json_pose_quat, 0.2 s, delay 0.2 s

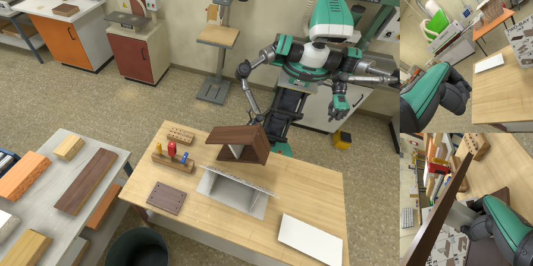R 659 -318 200, 100 -4 3, -1 -77 -64, 9, tips 12 34 124, 21 57 124, 7 59 126, -12 61 122, -27 61 110. L 487 127 404, 29 8 -96, -93 -24 -30, 0, tips 21 -44 80, 18 -48 125, 6 -44 75, -10 -40 66, -22 -39 60. Base. Camera 1399 -322 1209, -58 -18 -80, -33 94 3
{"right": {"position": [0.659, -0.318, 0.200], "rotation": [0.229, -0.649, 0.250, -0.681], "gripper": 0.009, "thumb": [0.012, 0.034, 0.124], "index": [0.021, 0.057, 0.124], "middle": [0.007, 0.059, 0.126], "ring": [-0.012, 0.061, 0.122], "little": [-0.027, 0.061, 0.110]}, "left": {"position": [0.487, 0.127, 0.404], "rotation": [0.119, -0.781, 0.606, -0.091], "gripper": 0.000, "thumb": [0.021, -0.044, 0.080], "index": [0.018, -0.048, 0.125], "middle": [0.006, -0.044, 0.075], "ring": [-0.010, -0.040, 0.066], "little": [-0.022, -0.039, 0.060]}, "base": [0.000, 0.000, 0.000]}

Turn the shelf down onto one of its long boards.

{"right": {"position": [0.647, -0.298, 0.177], "rotation": [0.177, -0.685, 0.155, -0.690], "gripper": 0.000, "thumb": [0.021, 0.082, 0.094], "index": [0.020, 0.033, 0.112], "middle": [0.005, 0.043, 0.118], "ring": [-0.012, 0.052, 0.119], "little": [-0.024, 0.054, 0.107]}, "left": {"position": [0.485, 0.128, 0.405], "rotation": [0.120, -0.781, 0.606, -0.092], "thumb": [0.022, -0.045, 0.080], "index": [0.018, -0.047, 0.125], "ring": [-0.010, -0.041, 0.066]}}
